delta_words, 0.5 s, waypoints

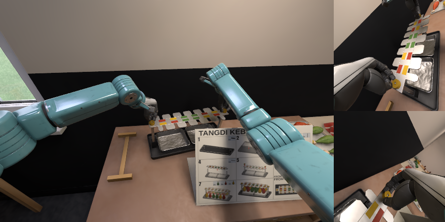R 284 384 540, 0 100 0, 92 0 40, 14, tips 11 32 123, 24 57 125, 6 64 125. L -71 381 451, 0 100 1, -36 0 -93, 0, tips 8 -46 121, 25 -59 125, 5 -56 125. Base. Head -6 36. Camera 563, 0 59 80, 100 0 0

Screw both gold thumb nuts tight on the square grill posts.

R near 1 tipaway 0 close 13t512524491i497489496m500486494 L right 1 near 1 open 1t510485493i497513495m500511495 B500500500
